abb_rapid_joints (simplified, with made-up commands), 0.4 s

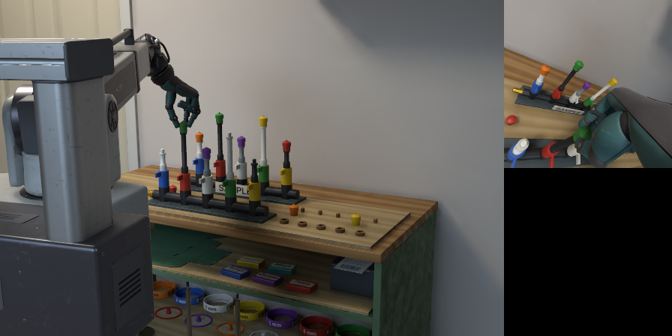R joints -14 98 127 -30 -76 56, 725 91 1090, -1 0 -100, 77 -64 -1, 15, tips 16 30 122, 24 58 122, 6 61 123, -8 29 64, -17 31 57. Torso joints 711. Base. Camera -927 -699 1384, 92 33 -23, 33 -94 -1
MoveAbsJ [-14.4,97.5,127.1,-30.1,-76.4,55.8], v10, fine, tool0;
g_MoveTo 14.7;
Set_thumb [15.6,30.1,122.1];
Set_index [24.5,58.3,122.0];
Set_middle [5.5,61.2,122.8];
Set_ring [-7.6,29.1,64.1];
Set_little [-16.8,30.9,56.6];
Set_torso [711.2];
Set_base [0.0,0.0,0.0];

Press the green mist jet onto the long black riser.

MoveAbsJ [-14.3,96.1,127.8,-30.1,-75.3,56.3], v20, fine, tool0;
g_MoveTo 0.0;
Set_thumb [19.0,63.1,106.1];
Set_index [21.0,44.0,117.4];
Set_middle [5.2,45.1,115.1];
Set_ring [-7.9,29.4,62.2];
Set_little [-15.9,30.5,58.1];
Set_base [0.2,0.1,0.0];
